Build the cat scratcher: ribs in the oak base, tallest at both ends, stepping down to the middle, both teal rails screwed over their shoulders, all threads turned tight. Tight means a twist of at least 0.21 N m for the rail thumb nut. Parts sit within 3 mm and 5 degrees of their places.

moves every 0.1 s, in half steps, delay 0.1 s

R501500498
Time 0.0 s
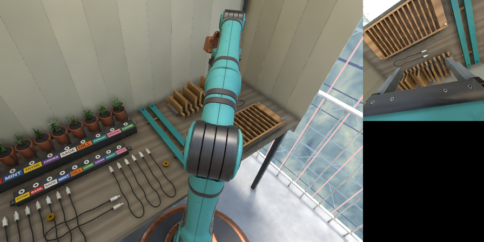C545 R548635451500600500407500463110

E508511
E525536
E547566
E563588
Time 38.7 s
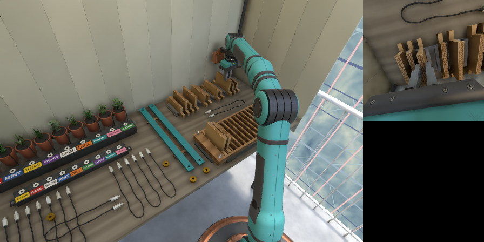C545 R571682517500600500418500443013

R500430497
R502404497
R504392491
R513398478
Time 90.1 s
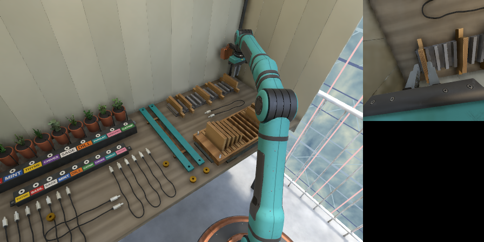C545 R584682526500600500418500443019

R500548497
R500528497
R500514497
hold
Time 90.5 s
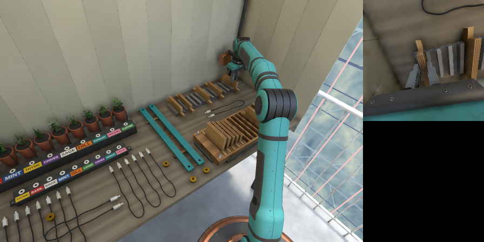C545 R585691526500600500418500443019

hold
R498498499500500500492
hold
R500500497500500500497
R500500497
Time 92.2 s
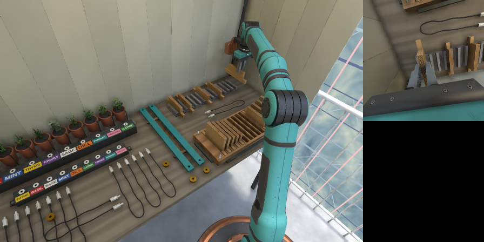C545 R587665511500600500418500443013

R519490364
R521492366
R521492366
R521492366
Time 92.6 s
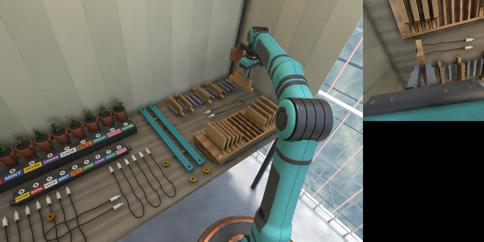C545 R591663487500600500418500443013

R521492366
R521496366
R521498366
R520510370
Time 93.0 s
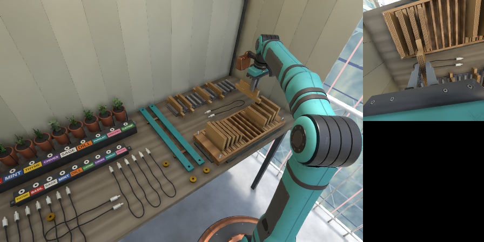C545 R594662463500600501418500443013

R520524377
R516550404
R510572436
R505584469
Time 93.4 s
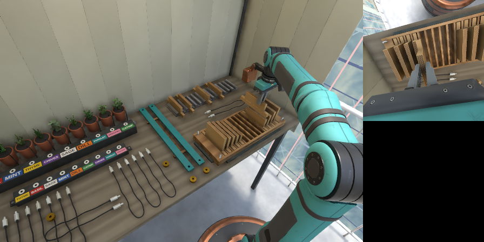C545 R598666441500600501418500443013

R502582487
R501564496
R500544497
R498524499
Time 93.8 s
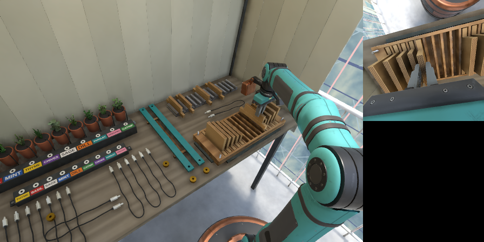C545 R599680437500600500418500443013

hold
hold
hold
R503502500
R502504501
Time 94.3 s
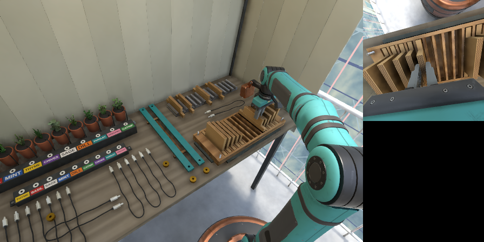C545 R598683437500600500418500443013

R502510501
R500516500
R500524497
R500528497
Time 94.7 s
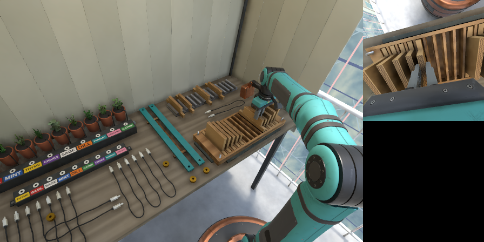C545 R599685437500600500418500443013

R500528497
R501524498
R501514498
hold
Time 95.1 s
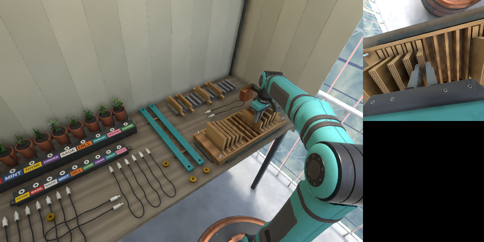C545 R599689437500600500418500443013

hold
R500502497500500500510
R500502497500500500506
hold
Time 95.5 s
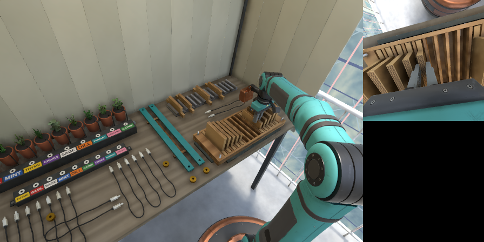C545 R599690437500600500418500443021

hold
hold
hold
R501492498
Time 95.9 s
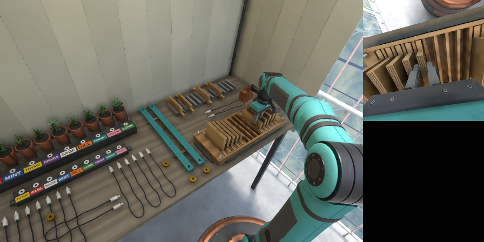C545 R599690437500600500418500443020

R501480498
R500456500
R497432500
R485418511
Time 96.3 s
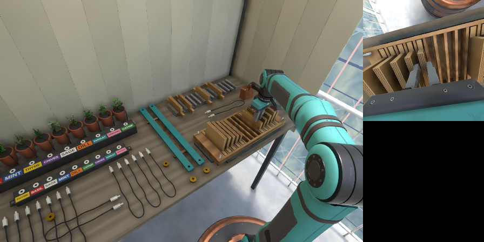C545 R599685437500600500418500443020

R464422531
R441442554
R423464573
R411484582
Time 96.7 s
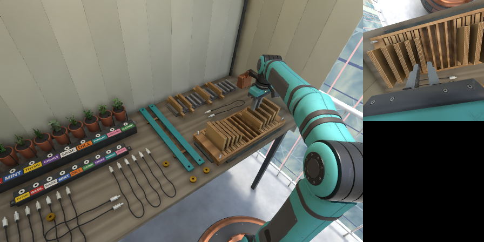C545 R592672444500600500418500443020

R406498586
R405504585
R403504586
R405506587
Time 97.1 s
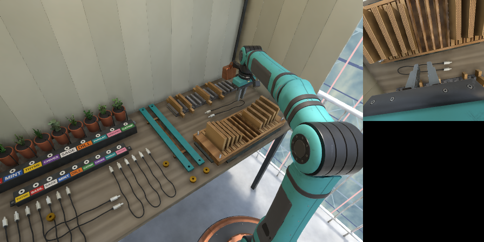C545 R575671460500600500418500443020

R405506587
R406508586
R405508587
R406516586
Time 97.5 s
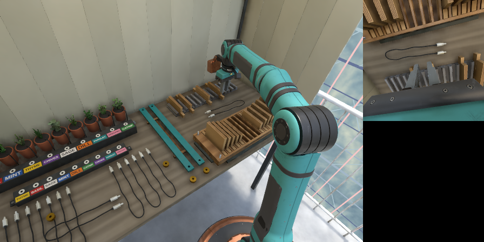C545 R558672476500600500418500443020

R410526584
R421544572
R441562554
R463576533
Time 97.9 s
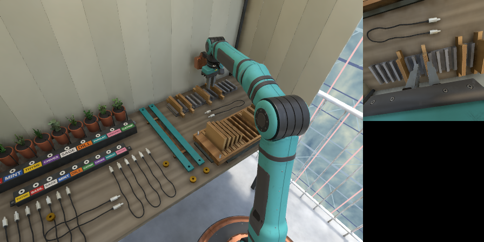C545 R542678490500600500418500443020

R483578515
R495566504
R498548499
R501526498
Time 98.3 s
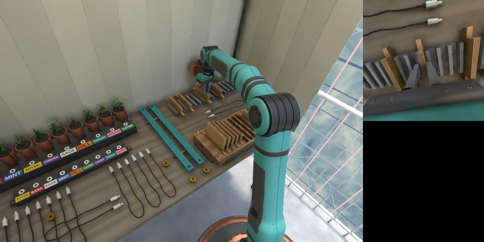C545 R538691494500600500418500443020

hold
hold
hold
R500500497500500500492
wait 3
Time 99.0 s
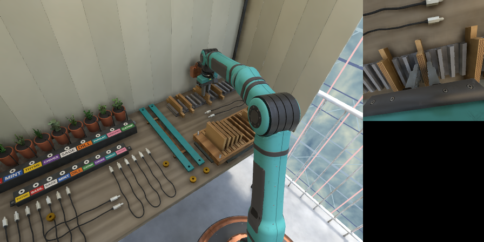C545 R538693494500600500418500443020

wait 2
R501500498500500500497
hold
R501498498500500500497
R501486498500500500497
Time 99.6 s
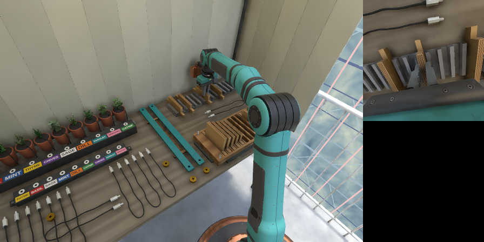C545 R539693494500600500418500443014

R505472493502500501497
R519452477
R538440456
R560442432
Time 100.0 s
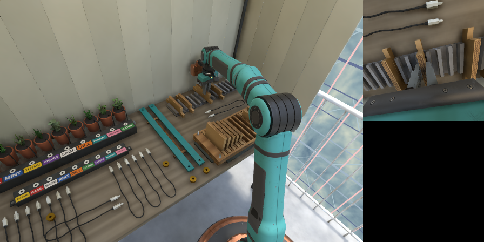C545 R540689492500600500418500443013

R574456418
R582472406
R586482404498500499500
R587488403
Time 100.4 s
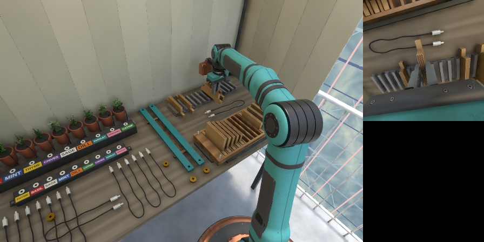C545 R552680479499600501418500443013

R586490401
R586490401
R586490401
R586492404
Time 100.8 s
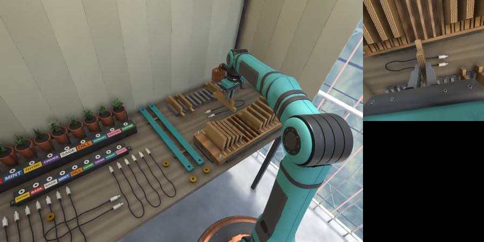C545 R567678462500600500418500443013

R586496404
R585504406
R579512411
R563526427
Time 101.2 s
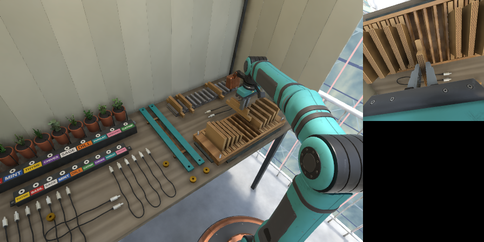C545 R583678444499600500418500443013

R545538446
R526538469
R513530485
R505516493
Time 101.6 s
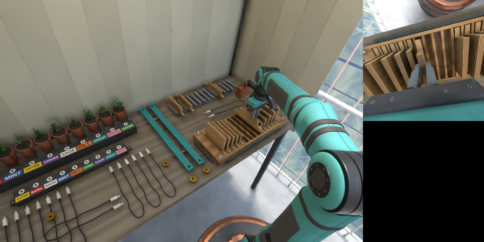C545 R592683434500600500418500443013

hold
hold
hold
R500504500
R500506500
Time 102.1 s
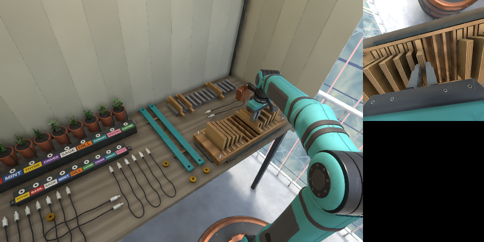C545 R593685433500600500418500443013

R500510500
R500514497
R500524497
R500530497
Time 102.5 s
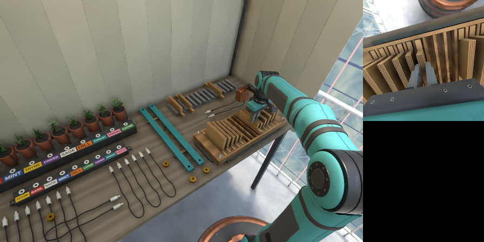C545 R593687434500600500418500443014

R501530498500500500506
R501524498
R501516498
hold
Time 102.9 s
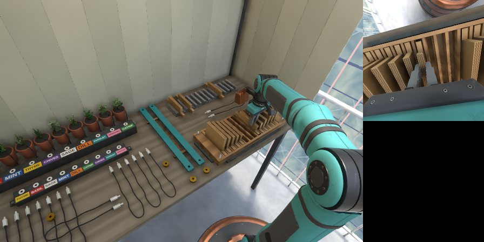C545 R593691434500600500418500443014

hold
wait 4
R501500498
R501490498
R501478498
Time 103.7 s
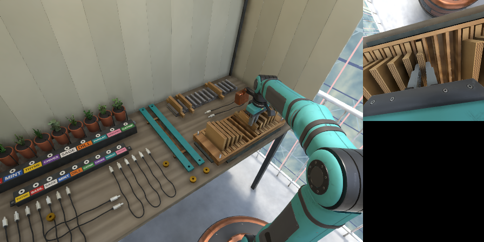C545 R593691434500600500418500443013

R500468497
R500466497
R500470497
R500482497
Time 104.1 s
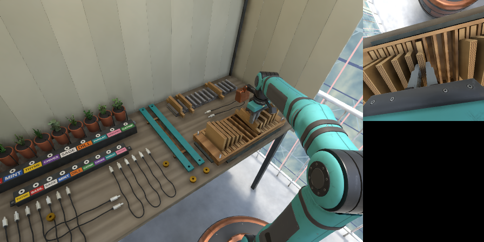C545 R593687434500600500418500443013

R501492498
hold
hold
hold
R500504497496500495500
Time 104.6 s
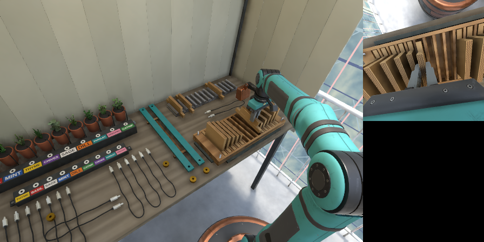C545 R593684433500600500418500443013

R500508497490500490500
R499510497486500488500
R502510497486500488500
R502508497490500493500
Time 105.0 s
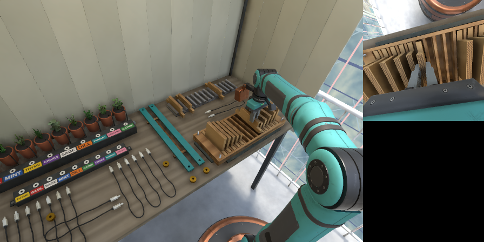C545 R593685433504600495418501443013

hold
R500502497498500499500
R500500497
hold
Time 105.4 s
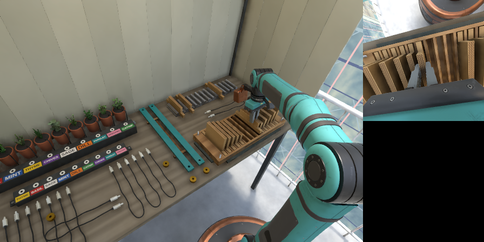C545 R593686433507599490418501443013

hold
hold
hold
R501502498
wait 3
R500510497
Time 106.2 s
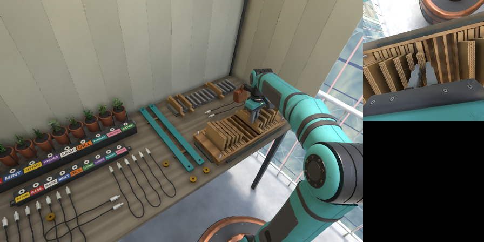C545 R593687433508599490418501443013

R500518497
R500528497
R500530497
R500528497
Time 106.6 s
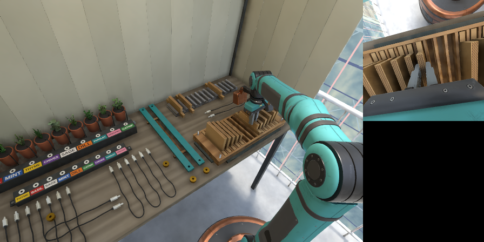C545 R593690433508599490418501443013

R500524497
hold
hold
hold
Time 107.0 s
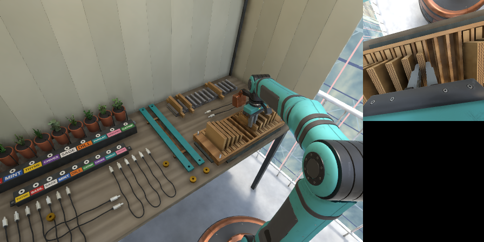C545 R593693433508599490418501443013

R500504500500500500510
R500502500500500500506
hold
R501500498
hold
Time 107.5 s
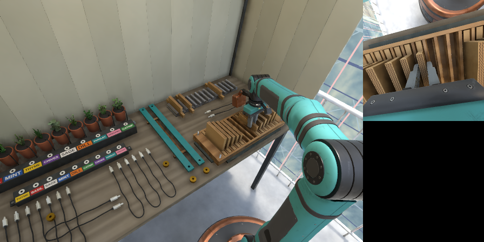C545 R593694433508599490418501443019

hold
R500492497
R500480497
R498458499
R497436500
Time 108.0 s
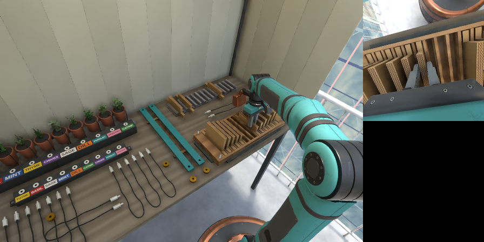C545 R593692433508599490418501443019

R479422505
R454422514502500501500
R421438526503500502500
R398456534
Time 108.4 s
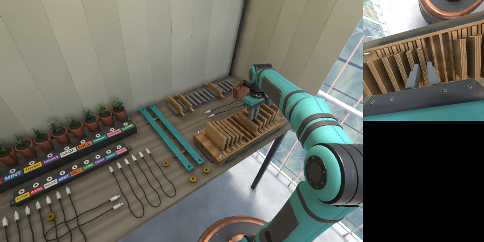C545 R590680434508599491418501443019

R386474538503500502500
R382486540504500505500
R379492540504500505500
R379494540504500505500
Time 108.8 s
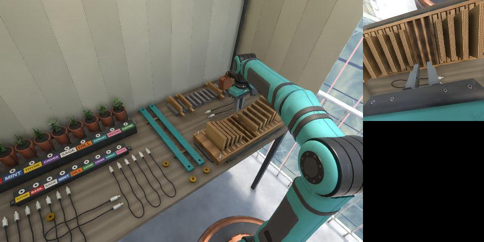C545 R570673441507600493418501443019

R378496542
R379496540505500503500
R379496540504500505500
R379494540504500505500
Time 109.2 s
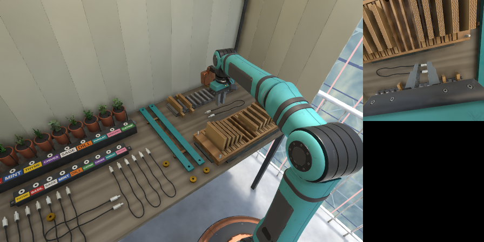C545 R549672449505600495418501443019

R378496542504500505500
R378496542505500503500
R379498540505500503500
R381504541505500503500
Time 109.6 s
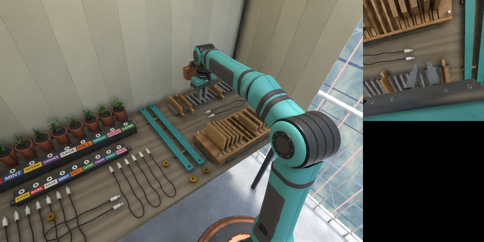C545 R526671456503600497418501443019

R388518539504500505500
R397534535
R421554525502500504500
R453574516
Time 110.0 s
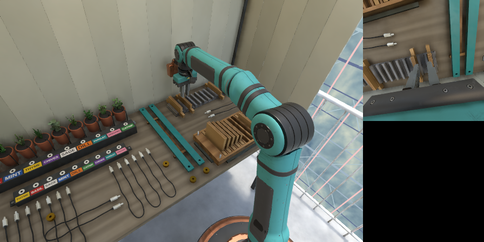C545 R506673464501600499418500443019

R481584506
R496582502
R500566500
R501546498
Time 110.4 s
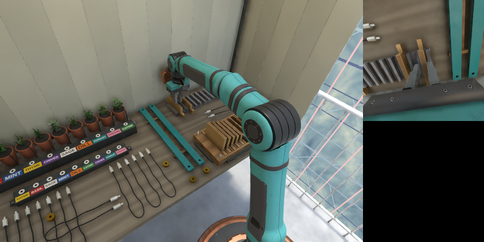C545 R499687466500600500418500443019

R501526498
hold
R501504498
hold
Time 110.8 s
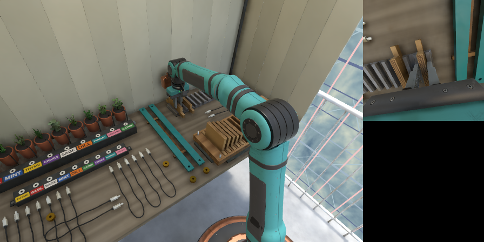C545 R499693466500600500418500443019

hold
hold
R501500498500500500492
hold
hold
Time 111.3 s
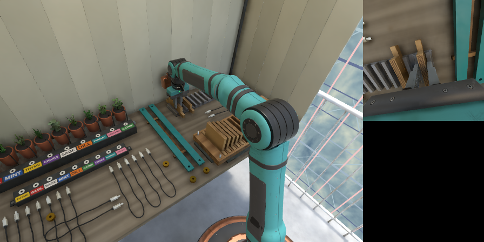C545 R499694466500600500418500443019

R501500498502500501497
R501492498
R501480498500500500497
R501458498500500500497
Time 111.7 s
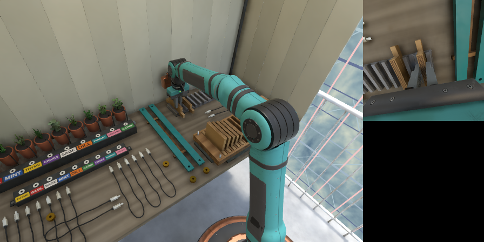C545 R499694466500600500418500443014

R501430498500500500497
R510412492
R527410482
R552424468
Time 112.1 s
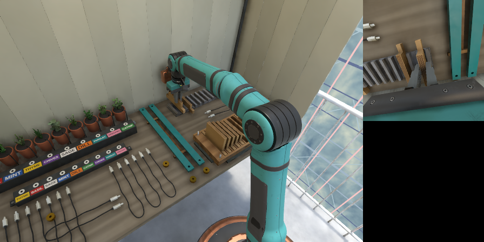C545 R500683466500600500418500443013

R579442453
R597460441
R608476436
R609486435
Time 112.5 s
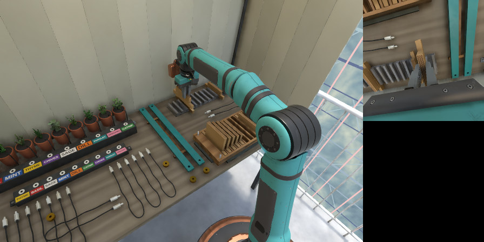C545 R512671458500600500418500443013

R609492435
R609492435
R612494434
R612494434
